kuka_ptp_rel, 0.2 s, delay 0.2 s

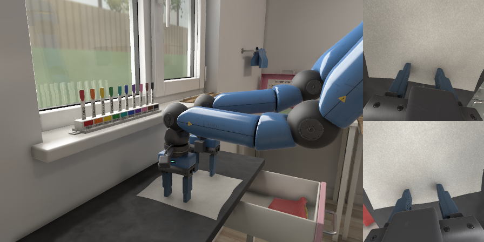R joints -25 39 45 0 -84 -65, 597 28 801, 0 0 -100, 100 1 0, 53. L joints -1 27 66 0 -93 -89, 595 209 799, -1 -1 -100, -100 -2 1, 52. Torso joints 686. Base. Camera 260 771 1163, 48 -84 -23, -87 -50 0

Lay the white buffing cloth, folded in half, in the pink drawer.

L: PTP_REL {A1 -0.02, A2 0.03, A3 -0.05, A4 -0.01, A5 0.01, A6 0.02}
